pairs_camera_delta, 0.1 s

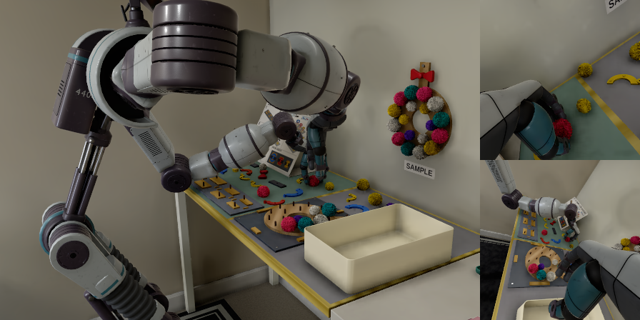R 198 18 1145, 4 96 29, 6 -29 95, 49, tips 21 23 153, 33 93 154, 9 93 154. L 284 71 1749, 4 95 30, -89 17 -42, 34, tips 21 -29 153, 34 -83 155, 9 -84 154. Base. Camera 620, -5 -96 -29

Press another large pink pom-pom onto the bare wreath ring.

R: position x=+0 y=+0 z=+0 grip=-1 thumb thumb_x=+1 thumb_y=+0 thumb_z=+0 index index_x=+0 index_y=-1 index_z=+0 middle middle_x=+0 middle_y=-1 middle_z=+0 | L: position x=+0 y=+1 z=+0 rotation rx=+0.0 ry=+0.0 rz=+0.0 grip=-18 thumb thumb_x=+2 thumb_y=-23 thumb_z=-6 index index_x=-1 index_y=+9 index_z=-3 middle middle_x=+0 middle_y=+10 middle_z=-4 | base forward=+0 left=+0 turn_left=+0.0
